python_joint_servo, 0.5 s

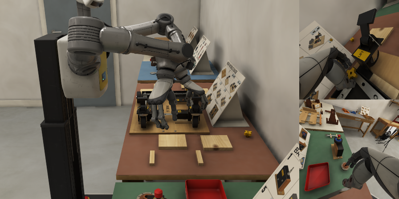R joints 110 97 -114 118 -94 100 -10, 431 -480 1074, 27 -4 -96, -62 -77 -14, 46, tips 13 19 134, 26 82 136, 7 82 135, -11 44 71. L joints 93 52 -106 110 -133 42 -99, 587 102 902, 1 -2 -100, -93 38 -2, 46, tips 13 -19 134, 25 -81 135, 7 -82 135, -11 -44 70. Torso joints 737. Base. Camera 402 -1508 1508, -4 94 -33, 100 3 -2
right.servo_j([1.921, 1.699, -1.985, 2.056, -1.641, 1.741, -0.183])
right.gripper.move(0.046)
right.move_thumb(0.013, 0.019, 0.134)
right.move_index(0.026, 0.082, 0.136)
right.move_middle(0.007, 0.082, 0.135)
right.move_ring(-0.011, 0.044, 0.071)
left.servo_j([1.617, 0.915, -1.843, 1.918, -2.317, 0.731, -1.735])
left.gripper.move(0.046)
left.move_thumb(0.013, -0.019, 0.134)
left.move_index(0.025, -0.081, 0.135)
left.move_middle(0.007, -0.082, 0.135)
left.move_ring(-0.011, -0.044, 0.070)
torso.move(0.737)
base.move(0.000, 0.000, 0.000)

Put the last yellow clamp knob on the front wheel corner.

left.servo_j([1.670, 0.944, -1.845, 1.937, -2.247, 0.729, -1.772])
left.move_thumb(0.013, -0.020, 0.134)
left.move_middle(0.006, -0.082, 0.135)
